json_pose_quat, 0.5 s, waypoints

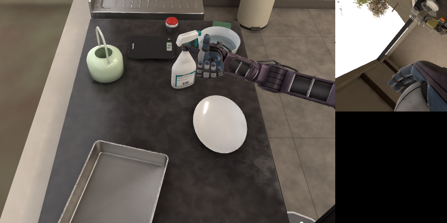R 574 -169 538, 13 30 95, 16 94 -31, 55, tips 13 6 105, 18 73 106, 3 73 105, -10 73 102, -23 75 91. Camera 672 377 996, -2 -63 -78, -100 1 2
{"arm": {"position": [0.574, -0.169, 0.538], "rotation": [0.983, -0.155, 0.050, -0.090], "gripper": 0.055, "thumb": [0.013, 0.006, 0.105], "index": [0.018, 0.073, 0.106], "middle": [0.003, 0.073, 0.105], "ring": [-0.010, 0.073, 0.102], "little": [-0.023, 0.075, 0.091]}}

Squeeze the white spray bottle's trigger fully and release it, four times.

{"arm": {"position": [0.586, -0.262, 0.503], "rotation": [0.973, 0.197, 0.097, 0.074], "thumb": [0.013, 0.005, 0.105], "middle": [0.003, 0.072, 0.105], "ring": [-0.011, 0.073, 0.102], "little": [-0.023, 0.075, 0.092]}}
